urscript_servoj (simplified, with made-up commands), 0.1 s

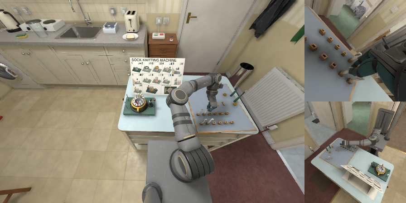R joints -18 79 -82 80 44 101 115, 393 -225 91, 0 0 -100, -100 -7 0, 0, tips 13 32 105, 14 46 106, 6 37 62. Torso joints 534. Base. Camera 13 160 697, 58 1 -81, 2 -100 0
servoj([-0.3150, 1.3768, -1.4346, 1.3882, 0.7728, 1.7552, 1.9990])
rq_move(255)
set_thumb([0.013, 0.032, 0.105])
set_index([0.014, 0.046, 0.106])
set_middle([0.006, 0.037, 0.062])
set_torso([0.534])
set_base([0.000, 0.000, 0.0000])

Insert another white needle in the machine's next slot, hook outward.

servoj([-0.3162, 1.3740, -1.4368, 1.3883, 0.7704, 1.7580, 1.9983])
set_thumb([0.013, 0.036, 0.105])
set_index([0.014, 0.042, 0.105])
set_base([0.000, 0.000, -0.0001])
